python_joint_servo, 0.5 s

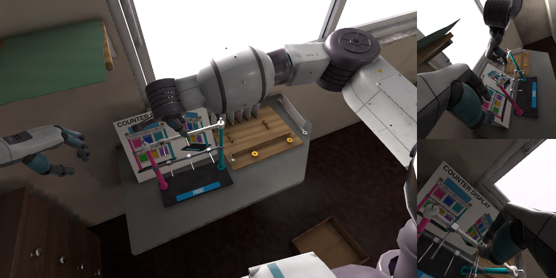R joints 131 -6 -92 91 68 -98 83, 637 292 328, -1 -25 -97, 99 10 -4, 0, tips 22 42 154, 24 71 156, 9 54 84. L joints 119 104 -73 105 128 -71 -45, 508 584 419, 15 -14 -98, -69 70 -21, 24, tips 21 -35 153, 30 -80 155, 6 -80 155. Torso joints 428. Base. Camera 132 279 865, 63 -9 -77, -21 -98 -5
right.servo_j([2.286, -0.098, -1.613, 1.582, 1.178, -1.709, 1.454])
right.gripper.move(0.000)
right.move_thumb(0.022, 0.042, 0.154)
right.move_index(0.024, 0.071, 0.156)
right.move_middle(0.009, 0.054, 0.084)
left.servo_j([2.085, 1.821, -1.283, 1.832, 2.228, -1.241, -0.779])
left.gripper.move(0.024)
left.move_thumb(0.021, -0.035, 0.153)
left.move_index(0.030, -0.080, 0.155)
left.move_middle(0.006, -0.080, 0.155)
torso.move(0.428)
base.move(0.000, 0.000, 0.000)

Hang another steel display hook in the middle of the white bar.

right.servo_j([2.275, -0.079, -1.628, 1.637, 1.121, -1.682, 1.500])
right.move_middle(0.009, 0.054, 0.085)
left.gripper.move(0.025)
left.move_thumb(0.022, -0.035, 0.153)
left.move_index(0.030, -0.081, 0.155)
